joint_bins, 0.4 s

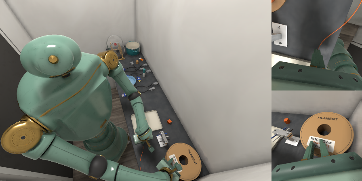R joints 49 -7 -17 47 70 -76 136, 610 38 71, 22 70 -68, 96 -29 0, 20. L joints 33 9 -48 99 81 -141 63, 397 58 39, 0 1 -100, -69 -72 -1, 0. Torso joints 351. Base. Camera 486 -172 897, -31 54 -78, 87 49 -1

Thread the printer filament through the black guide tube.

128 128 128 127 128 128 127 46 138 136 114 128 133 141 131 0 128 128 128 128
